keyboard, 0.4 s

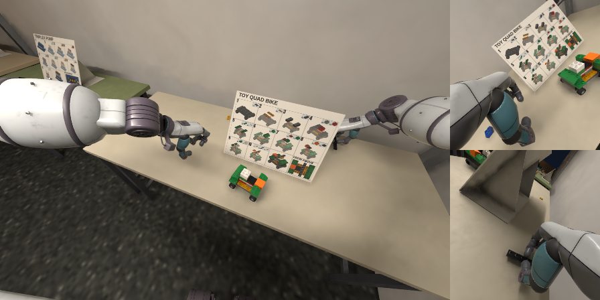R 577 587 536, 1 100 0, -92 1 38, 2, tips 24 41 133, 27 71 135, 9 55 87. L -119 469 386, 1 100 2, -66 2 -75, 26, tips 24 -26 134, 25 -90 135, 9 -54 93. Base. Head 6 51. Camera 605, 0 77 63, 100 0 0

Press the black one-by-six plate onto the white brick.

R> r43 x2 thumb 0 3 -1 index 0 -2 -1 middle 0 0 -1
